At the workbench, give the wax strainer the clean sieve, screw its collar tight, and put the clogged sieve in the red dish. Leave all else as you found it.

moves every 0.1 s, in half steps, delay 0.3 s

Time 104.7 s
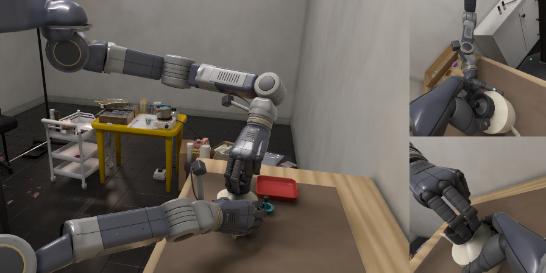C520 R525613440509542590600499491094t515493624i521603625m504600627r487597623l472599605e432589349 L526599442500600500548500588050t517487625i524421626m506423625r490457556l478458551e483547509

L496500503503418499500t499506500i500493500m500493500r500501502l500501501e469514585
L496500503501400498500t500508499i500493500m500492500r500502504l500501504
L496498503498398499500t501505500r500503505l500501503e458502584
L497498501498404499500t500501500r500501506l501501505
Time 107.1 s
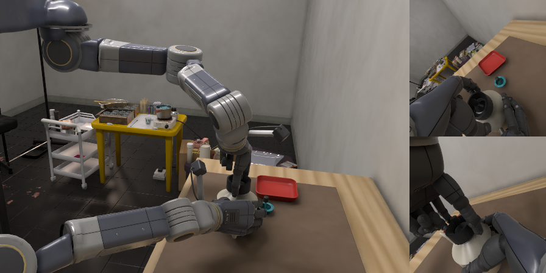C520 R525613440509542590600499491094t515493624i521603625m504600627r487597623l472599605e432588349 L525599442499600500484500401068t515495624i524412626m506412625r490460566l479461560e488537483

Lt501487498i499505499m500507498r500500498l500500498
L496500498t502470493i498513498m500515495r500500497l501500497
Lt503461489i498520497m500521494
L497498501500512500500r500500497l501499497
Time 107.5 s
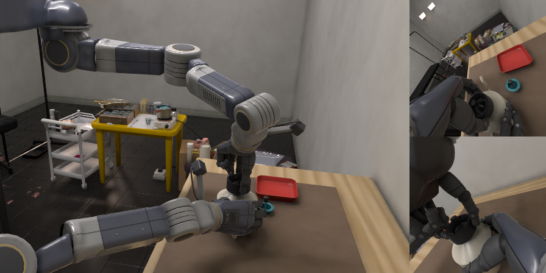C520 R525613440509542590600499491094t515493624i521603625m504600627r487597623l472599605e432588349 L526599442500600500520500402053t515486625i524418626m506418626r490460566l479461560e487536476

L497498501500530500500t503459486i498525495m500526492r500500497
L497498501500556500500l501500498e504482531
L497498501500586500500t503461487m500525493r500500497l500500498
L497498501500604500500t502463489i497522496m499523494l500500498e502466564
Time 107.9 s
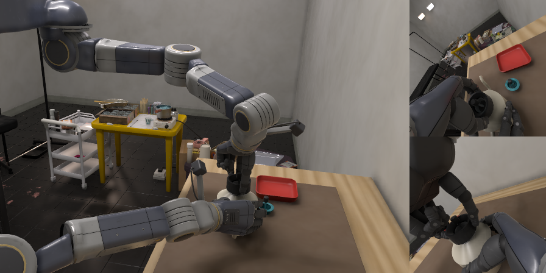C520 R525613440509542590600499491094t515493624i521603625m504600627r487597623l472599605e432588349 L526599442500600500516500401050t516483624i524419625m506418625r490460563l479461556e487536477

L497500501500608500500t502468491i497519497m499520495r500499497l500500498
L497500501500608500500t502472493i497516498m500518496l500499498e491470586
Rr501492501 L497500501500608500500t502477495i498513498m501515497r500499498e484466591
L496500500500608500500t502479496i499512498m501513497r499499498
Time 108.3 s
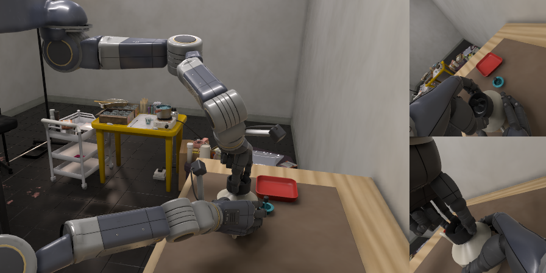C520 R525613440509542590600499491094t515493624i521603625m504600627r487597623l472599605e432589349 L525599442500600500457500410049t515483624i525420625m506419625r490460559l479460554e488531488

L496500500500608500500t502480496i499511498l500499499e469482599
L496500498499604502500t501479496i499512499m500514497r499499499
L496500498499596502500t502472494i498515498m500517496r500498499e466484568
L496500498497588501500t503466491i498518497m500520495e470472548
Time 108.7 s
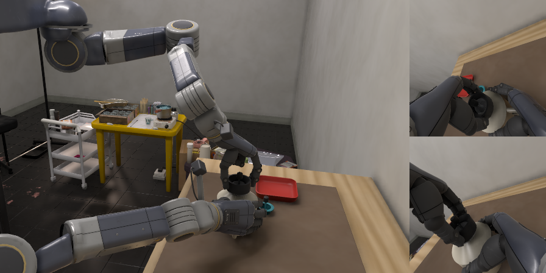C520 R525613440509542590600499491094t515493624i521603625m504600627r488597623l472599605e432588349 L525599442500600501404500471050t515485624i524420625m506419626r490459557l479459552e485524508

L496500498497574501500t503463489i498520496m500521494
L496500498498562499500
L496500498500556500500
L498500499499554502500t504465490i497518497
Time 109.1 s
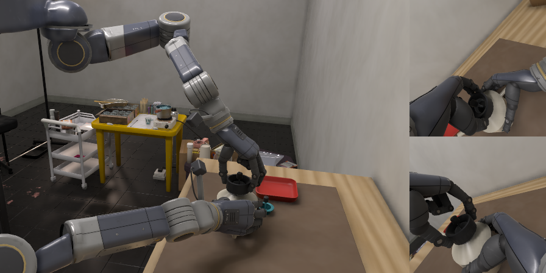C520 R525613440509542590600499491094t515493624i521603625m504600627r488597623l472599605e432589349 L525599442500600501410499544050t515484624i524420625m506420625r490457556l478459551e477519523

L498500499499558502500t504467491i497517497m500519495
L498498499500562500500t504470493i498515498m500517496e495596513
L498498499498562499500t504473494i498514498m500516496e499608497
L498498499498570499500t503475495i499512499m501514497e509602471
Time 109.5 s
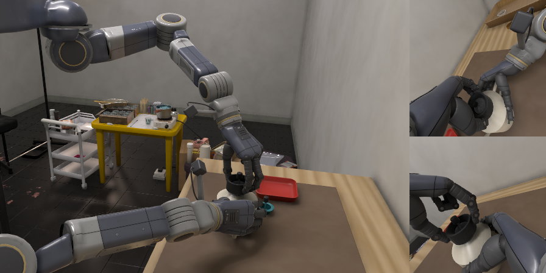C520 R525613440509542590600499491094t515493624i521603625m504600627r488597623l472599605e432589349 L525599442500600501438499578049t514485624i524421625m506420625r490457556l478459551e475523529

L498500499501586498500t502476495m501513497
L498500499501598498500t501477495i499511498
L498500499500606500500t501476495i498512498
L498500499500600500500t500485498i499507499m500508498
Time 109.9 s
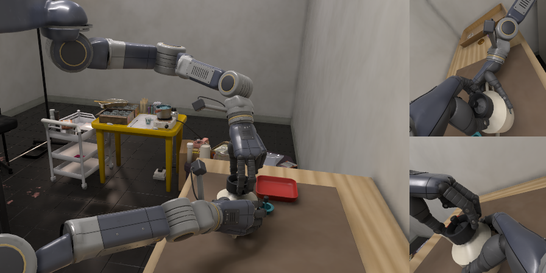C520 R525613440509542590600499491094t515493624i521603625m504600627r488597623l472599605e432589349 L525599443500600500482500598050t516485624i524420625m505420625r490457556l478459551e475544528

L498498499500574500500t500497500i500501500m500501500
L498498499501540498500t500501500i500498500m500499500
L498498499501498498500t500502500i500497500m500497500e500492500
L499500502503456499500t500502500i500496500m500496500e488502544
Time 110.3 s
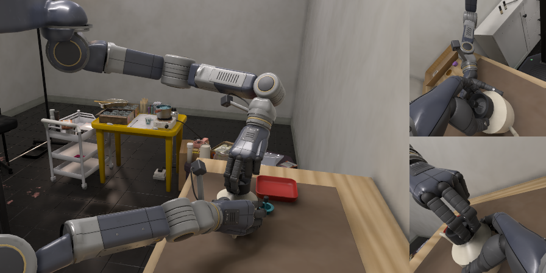C520 R525613440509542590600499491094t515493624i521603625m504600627r488597623l472599605e432589349 L526599443500600499554501584050t516486624i524420625m506420625r490457556l478459551e483547509

L498500504503420499500t500506500i500494500m500493500r500501501l500501501
L496500503501400498500t500508500i500493500m500493500r500501502l501502503e456518597
L497498501498398499500t499506500i500496500m500496500r500502506l501502505e457502586
L498498499498404499500t499502500r500501504
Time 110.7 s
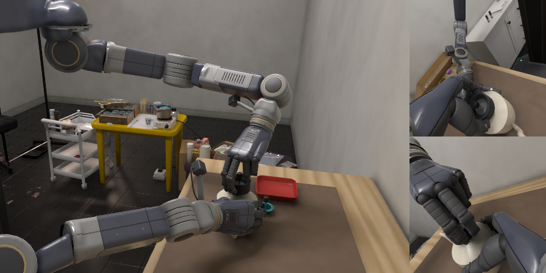C520 R525613440509542590600499491094t515493624i521603625m504600627r488597623l472599605e432589349 L526599442500600500556500583057t516490624i524418625m506418625r490457556l478459551e483546509

L498498499500416500500m501500500r500501507
L498498499500424500500t500499500r500501505l500500502
L498500499500428500500t500499500r500502503
L498500499498430499500r500500502l500500502
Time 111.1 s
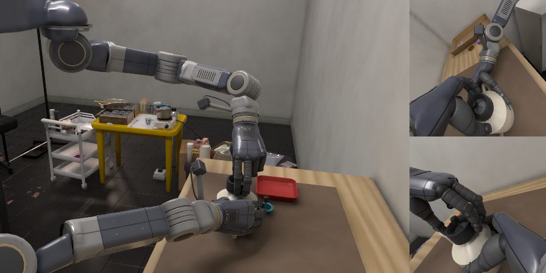C520 R525613440509542590600499491094t515493624i521603625m504600627r488597623l472599605e432589349 L525599442500600501484499599069t515496625i524412625m506412626r490459561l479461555e475547527

L498500499498430499500r500500501
L498498499500428500500l500500502
L498498499500422500500
L500498500500414500500
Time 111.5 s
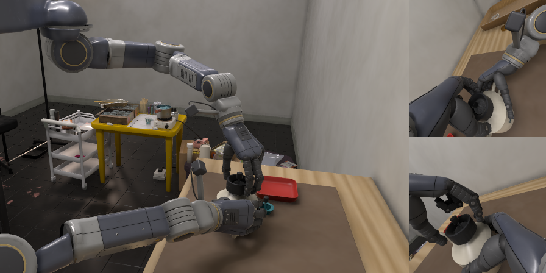C520 R525613440509542590600499491094t515493624i521603625m504600627r488597623l472599605e432589349 L525599442500600500434500575069t515495624i524412625m507412626r490460565l479461557e473540531

L500498500500404500500e537508434
L498498499500396500500
L500500500501392498500e539512401
L498500499502390501500
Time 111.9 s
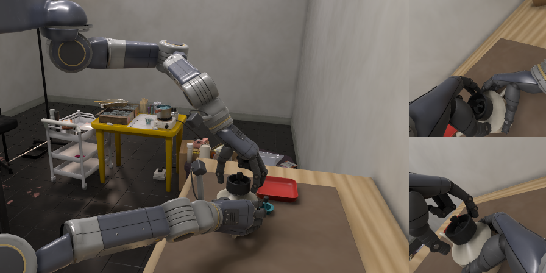C520 R525613440509542590600499491094t515493624i521603625m504600627r488597623l472599605e432588349 L525599442500600500406500534068t515495624i524412625m507412626r490460566l478461559e477540525

L498500499502390501500e523518392
Rt502541502i499478504r500493501 L496502500502390501500e516492400
L495502502501390503500e514460401
L497498501502390501500e505450408
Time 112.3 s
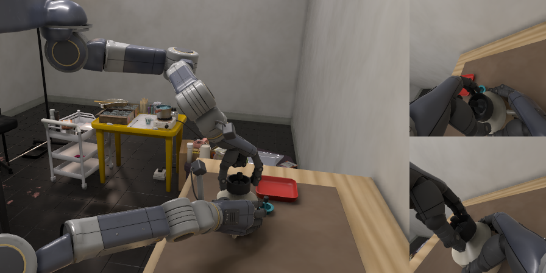C520 R525613440509542590600499491094t515493624i521603625m504600627r488597623l472599605e432588349 L526599442501600499415500448068t515495624i524412625m507412626r490460566l478461559e485543505

L500496500500402500500t500493500i499508500m500508500e499466425
L500496500498430499500t500488500i499512500m500512500
L499498502500458500500i500511500m500511500
L496500503500482500500t500499500i500501500m500502499
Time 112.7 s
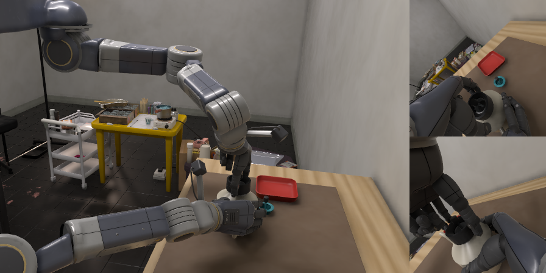C520 R525613440509542590600499491094t515492624i522603625m504600627r488597623l472599605e432588349 L525599442500600501482501402068t515495624i524412625m507412626r490460566l478461559e488537484

Lt501488499i499506500m499506498r500500498l501500499
Lt502471494i498514498m499514496r500500497l501500497
Lt503459488i498521496m499521494
L496500500500510500500t503462488i498521496r500500497
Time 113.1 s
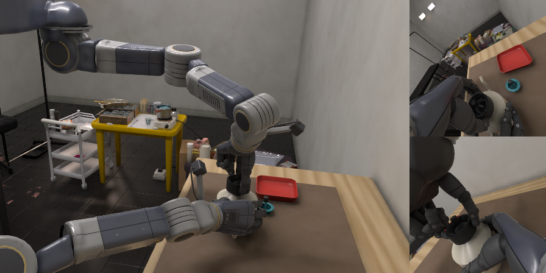C520 R525613440509542590600499491094t515492624i522603625m504600627r488597623l472599605e432589349 L526599442500600501519501402053t515487625i524419626m507419626r490460566l478461559e487537477

L497500501500528500500t503458486i498526494m499526492r500500497l501499498e502486510
Re499500506 L497500501500552500500l501499498
L497500501500580500500r500500497l500499498
L497500501499600502500t501461487i498523495m500523493l500500498e502472564
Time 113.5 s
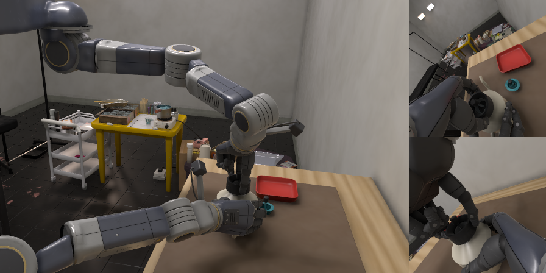C520 R525613440509542590600499491094t515492624i522603625m504600627r488597623l472599605e432589349 L526599442500600500518500402049t516484624i524420626m506419625r490460563l479461557e487537477

L498500499499606502500t501465489i498521496m500521494r500500497l500500498
L498500499500606500500t500468491i498519496m500519495l500500498e493468578
L498500499500606500500t501470493i498518497m500518496r500499498l500499498
L497500501500606500500t502471493i498517497m500517496e479476593
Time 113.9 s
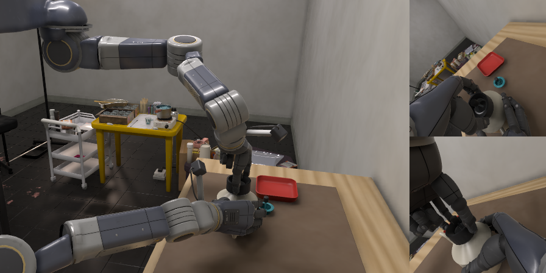C520 R525613440509542590600499491094t515493624i522603625m504600627r488597623l472599605e432589350 L525599442500600500461500408049t516484625i524421625m506420625r490460560l479460554e488531488

L497500501500606500500t502472493i498516497e471478593
L498500499500594500500m500516496r499499499l500499499
L498500499498570499500t502470493m500517496e475496561
L498500499497552501500t503466491i498518497m500519495r499499499
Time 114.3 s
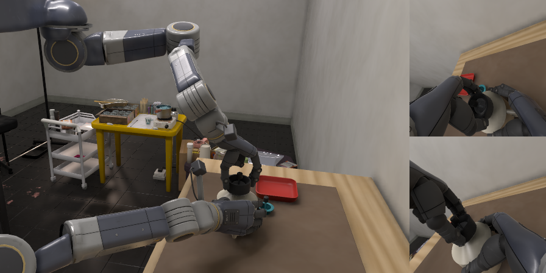C520 R525613440509542590600499491094t515493624i522603625m504600627r488597623l472599605e432589350 L526599442500600500406500466050t514485624i524421625m506420625r491459557l479459552e485524507

L498500499499546502500t503464490i498519497r500498499e483494532
L498500499500544500500
L498500499500544500500
L498500499500544500500t503465491e489494517
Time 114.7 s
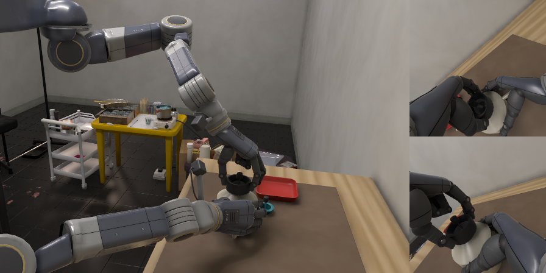C520 R525613440509542590600499491094t515492624i522603625m504600627r488597623l472599605e432589350 L525599442500600500402500519050t514486624i524421625m506420625r490459556l478458551e479522521

L498500499500546500500
L498500499500546500500t503467492i498517497m499517496
L498500499500546500500t503468492i498516497
L498500499500546500500t503469493i498515497m500516496
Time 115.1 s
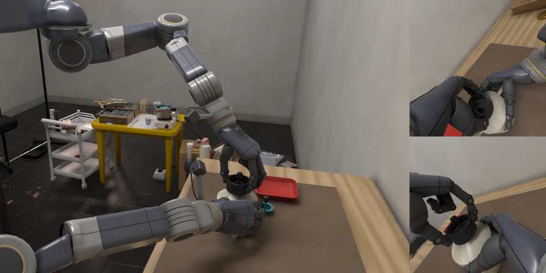C520 R525613440509542590600499491094t515492624i522603625m504600627r488597623l472599605e432589350 L525599442500600500414500551049t514486624i524422625m507421625r490457556l478458551e476521526

L498500499500546500500t503470493m500515496
L498500499500546500500
L496500498500546500500e505544496
L496500498500546500500t500469493
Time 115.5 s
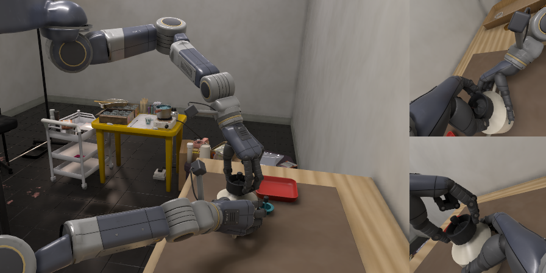C520 R525613440509542590600499491094t515493624i522603625m504600627r488597623l472599605e432589350 L525599442500600500440500580050t515486624i523422625m506421625r490457556l478458551e475526529

L496500498500548500500t499467492i499516497m501515496
L496500498500540500500t498466491i499517497
L496500498500520500500
hold
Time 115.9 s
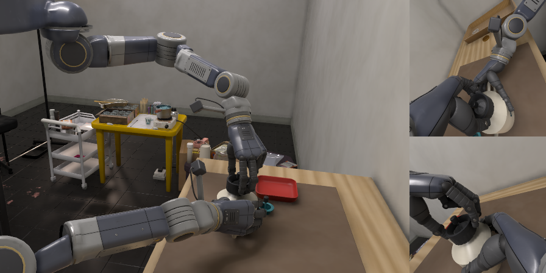C520 R525613440509542590600499490094t515492624i522603625m504600627r488597623l472599605e432589349 L526599442500600500466500594050t518486624i523422625m505422625r490457556l478458551e475535529

Lt497467492
hold
L496498498501506498500
L496498498501514498500t495467492i500516497
L495498497500518500500
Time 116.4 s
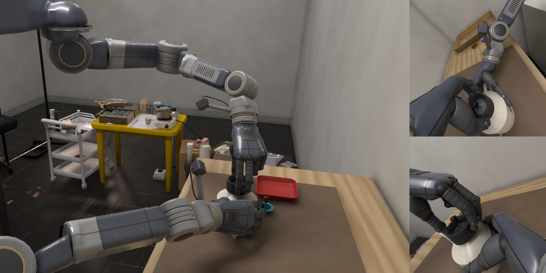C520 R525613440509542590600499490094t515492624i522603625m504600627r488597623l472599605e432590350 L526599442500600500486500599049t518486624i523422625m506422625r490457556l478458551e476540527

L495498497500520500500e508504484
L496498498500520500500
R498498499500500500500 L498498499500498500500t492468492m501514497
hold
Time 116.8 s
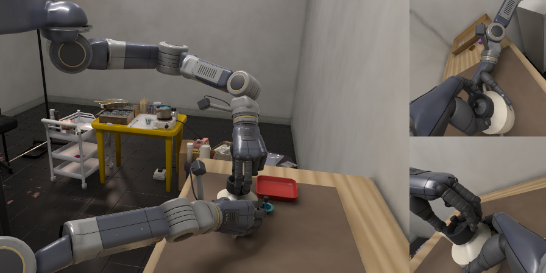C520 R525613440509542590600499490094t516492624i521603625m504600627r488597623l472599605e432590350 L526599442500600500493500600049t519486624i523422625m506422625r490457556l478458551e476541526

Lt491468492
hold
Rt499541502r500494501
Rt499535503i499481504m500489501r500495501 Lt496473494i499513498m501513497
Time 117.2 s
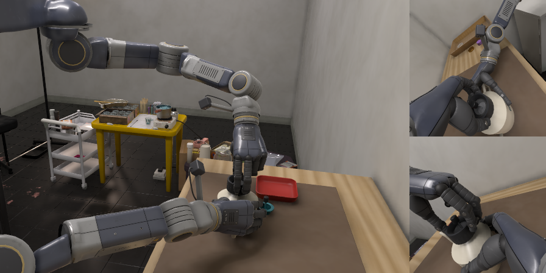C520 R525614440511542590599498489094t517493624i521603625m504600627r488597623l472599605e431589350 L526599442500600500494500600049t518486624i524422625m506422626r490457556l478458551e476540526

R496496500t499514502i500492502m500495500r500498500 Lt496488499i500505500m501505499
Rt500499500i500499500m500501500r500501500 L496496498t500501500i500499500m500499500
R496494498t500498500i500501500m500502500r500502500l500502499 L496490498500492500500t500502500i500498500m500498500
R495490493t500497499i500502499r500503500l500503499 L496484500500478500500t500502500i500497500m500497500
R493482478 L497468501501462498500t500503500i500496500m500496500
R492472460t501503501i500498501m500498500r500498500l500499501 L499454502501450498500t499509500i500490500m500491500r500502504l500501503e489436517
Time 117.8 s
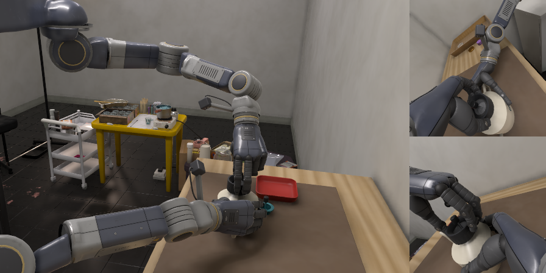C520 R526614440511542590599498489096t516492624i521604625m504601627r487598623l472599605e431589350 L526599442500600500494500600051t518488625i524422626m506421626r490457556l478458551e476540526

R491458439t500502500m500498499r500501499l500501500 L516456513500444500500t498510500i500489500m500489500e491432513
R490446425t499502501m500499499r500502499 L536470526500444500500t497496500i500503500m500503500r500502510l501503509e493444505
R490434420t499500500m500501499r500504499 L551494536500442500500t498488500i500511500m500512500l501502507e496458498
R489424422t499499500i500499500m500502499 L557520541500442500500t499489500i500511500m500512500e503472490
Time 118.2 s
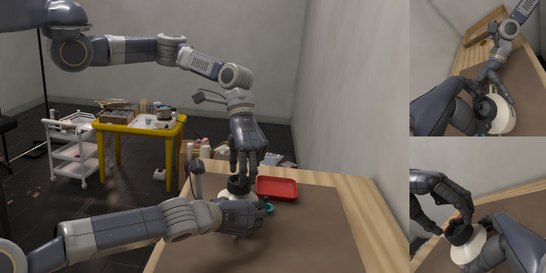C520 R525611437510542590599499490096t516489623i521605624m504603627r487600623l473601604e429589347 L526594442500600500473500596058t518491625i524418626m506418626r490457556l478458551e474532530

R490424429l499502499 L556540540500444500500t500490500i500512500m500513500e509482482
R491432443 L548550537500442500500t500490500i500512500e517488473
R493458467 L537558528500442500500t500490500i500506500e520492466
R497484489 L529560522500444500500t500497499i499503499m500503499
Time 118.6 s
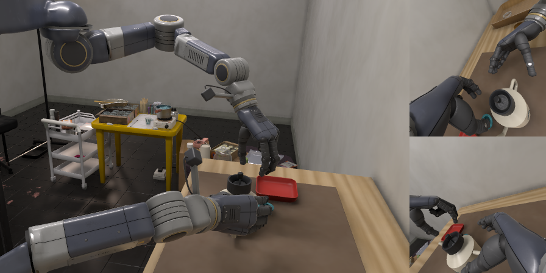C520 R523596418510542590599499490096t516491624i521603625m504602626r487602622l473600605e423585337 L536591450500600500430500572051t515487625i524421626m506422626r490460566l479461559e473522530

R498496499 L518554514501452498500t501488497i499509498m500510497r500500498l500500499
L505544507501462498500t500496500i500502500m500503500r500501500l501500500
L499526502499476497500t501486497i499506499m500506498r500500499l500500499
Lt499503501i500497501m500497501r500500501l500500501
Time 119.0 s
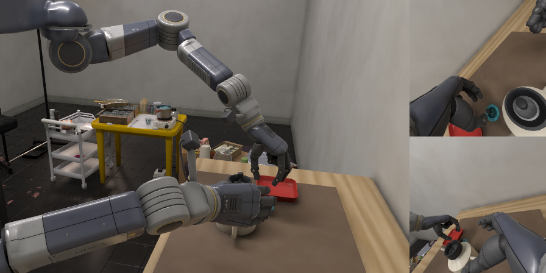C520 R522587410510542590599499490096t515490624i521603625m504603625r487603622l472601604e421581332 L546603457500600500407500536032t515477625i524430626m506430626r490459566l479461560e477520524

Lt499503501
hold
L497500501
L497514501499500502500
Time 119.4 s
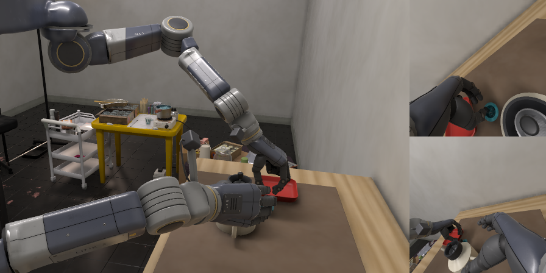C520 R522587410510542590599499490096t515490624i521603625m504603625r487603622l472601604e421581332 L547610458501600500402501518017t516468623i523436625m506436624r490460565l479461559e480524521

L496532503t500496500i500503500m500502500e507518490
L497534501t500494500i500505500m500505500
L497526501t500494500i500506500
L497516501t500495500i500506500m500505500
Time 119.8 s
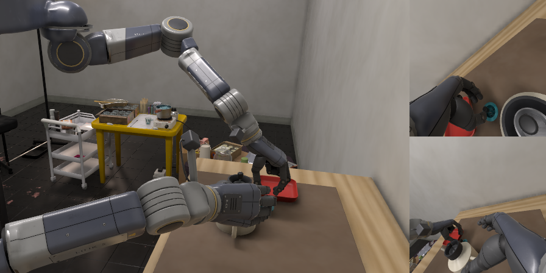C520 R522587410510542590599499490096t515490624i521603625m504603625r487603622l472601604e421581332 L547611458500600500402500518026t515474625i523433626m506433625r490460566l479461560e480524520

L497508501t500498500i500502500m500502500
L497502501t501495498i500503499m500502499r500500499l500500499
Lt500498500i500501500m500501500r500501500
L498500499t500496499i500503499m500502499r500500499
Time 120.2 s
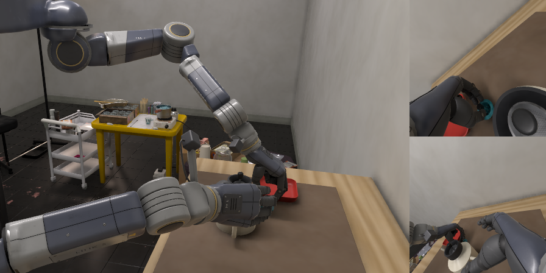C520 R522587410510542590599499490096t515490624i521603625m504603625r487603622l472601604e421581332 L547617458500600500402500518014t515468625i523439626m506438625r490460566l479461560e480528519

Lt501491498i499505499m500504499r500500498l501500498
Lt501485494i499508497m500507497r500500497l501500497
L497494501500498500500t501485494r500500497
L498486504500496500500t501486495i499507497m500508497r500500497l501500497
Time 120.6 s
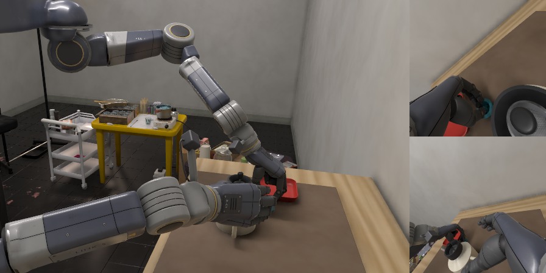C520 R522587410510542590599499490096t515490624i521603625m504603625r487603622l472601604e421581332 L547618458500600500402500518009t515465624i523441625m506440625r490460566l478461559e481528519

L504478514500494500500r500500497
L513474532500492500500r500500497l500499498
L522472552500490500500r500500497l500500498e489480517
L531472570500488500500
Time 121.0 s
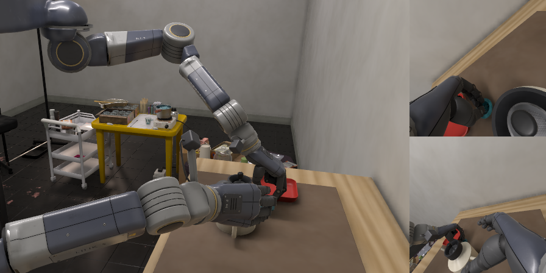C520 R522587410510542590599499490096t515490624i521603625m504603625r487603622l472601604e421581332 L547617458500600500401500517005t515462623i524443625m506441625r490460563l479461557e480528520

L536474578500488500500i499506498r500499497l500499498
L536480578500490500500e486496522
L531490570500490500500
L522500552500492500500
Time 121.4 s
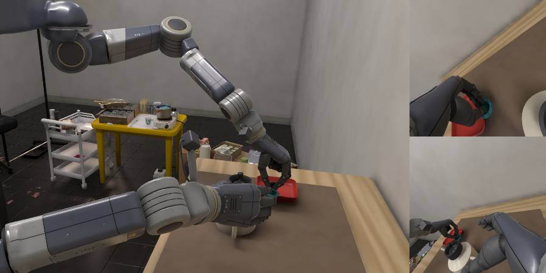C520 R522587410510542590599499490096t515490624i521603625m504603625r487603622l472601604e421581332 L552611469500600500400500509005t515462623i524444624m507441625r490460559l479461553e478524524

L513506532500494500500r499499499l500499499
L504504514
hold
L496498498501500498500m499508496r500498499
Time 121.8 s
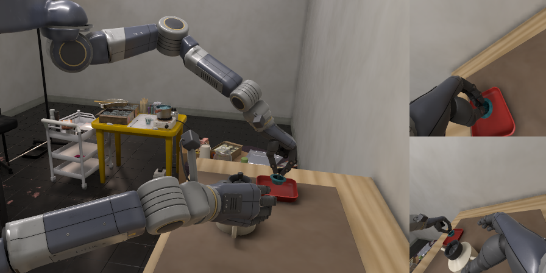C520 R522587410510542590599499490096t515490624i521603625m504603625r487603622l472601604e421581332 L559609484499600500400499502005t516462623i524444624m507441625r490459557l479459552e475525528

hold
hold
L497516501
L497530501
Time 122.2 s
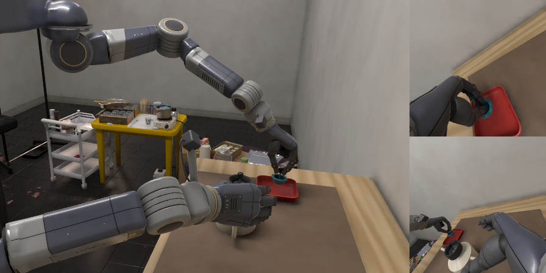C520 R522587410510542590599499490096t515490624i521603625m504603625r487603622l472601604e421581332 L560610485500600500400500500005t516462623i524444624m507441625r490458556l478458551e475525528

L498530499
L498522499t501490497i499504499m500506498
L498512499t500497499i500501499m500502499e507508490
L496506498t500501500i500499500m500499500e504500493
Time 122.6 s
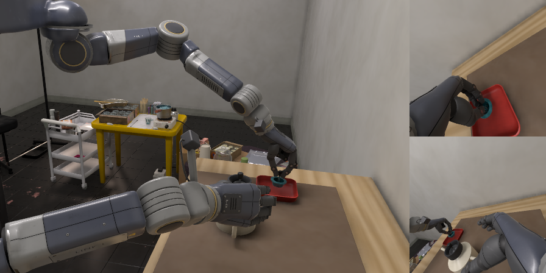C520 R522587410510542590599499490096t515490624i521603625m504603625r487603622l472601604e421581332 L560612486500600500400500500004t516462623i524444624m506441624r490457556l478458551e476528528

Lt500502500i500498500m500498500
Lt500503500i500497500m500497500
Lt500504500i500496500m500496500
Lt500508500i500492500m500493500r500502504l500500503
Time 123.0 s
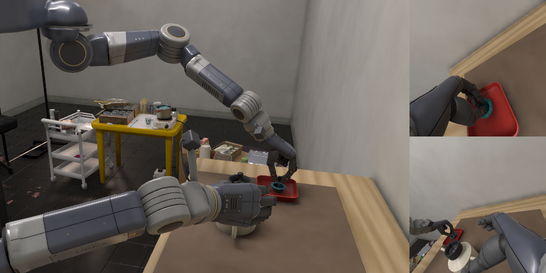C520 R522587410510542590599499490096t515490624i521603625m504603625r487603622l472601604e421581332 L560617486500600500400500500006t516463624i524444624m506440625r490457556l478458551e476529527

Lm500495501l500501503
Li500494501r500502507l501502506
Lt499504501m500499501r500500504
L497492501t499511501i499490501m500491500r500500502l500500503
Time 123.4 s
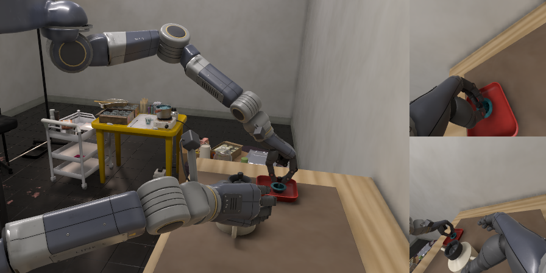C520 R522587410510542590599499490096t515490624i521603625m504603625r487603622l472601604e421581332 L560617485500600500400500500013t516467624i524440624m506437625r490457556l478458551e476529527

L497484501r500500502l500500502
L498466499r500500502l500500502
L496448498l501501502
L493432501r500500502e493460505
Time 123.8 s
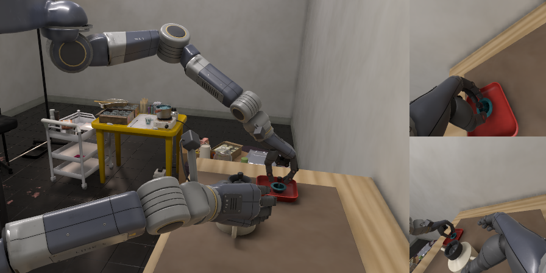C520 R522587410510542590599499490096t515490624i521603625m504603625r487603622l472601604e421581332 L560616485500600500400500500029t515475624i524431626m506431626r490459563l479460557e476529527

L487424500
L482430500r500501501
L479444500
L487466500
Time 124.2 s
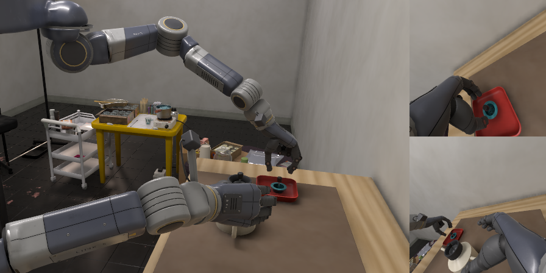C520 R522587410510542590599499490096t515490624i521603625m504603625r487603622l472601604e421581332 L560606485500600500400500500044t514483625i523424626m506424626r490459565l479461559e475523529

L496488500
L498498499
hold
hold
